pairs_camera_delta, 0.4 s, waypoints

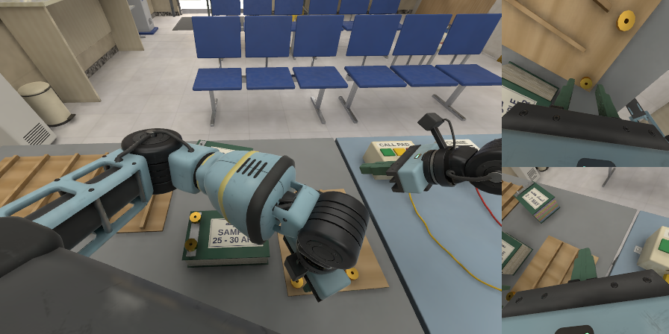R 274 4 486, -47 3 88, 76 -50 42, 0. L 103 214 414, 0 66 75, 40 69 -60, 40. Base. Head 18 48. Camera 506, 0 -67 -74

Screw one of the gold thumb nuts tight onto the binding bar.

R: position x=+0 y=+0 z=+0 grip=+1 | L: position x=-5 y=+25 z=+18 rotation rx=-0.1 ry=-0.4 rz=-0.3 | base forward=+0 left=+0 turn_left=+0.0
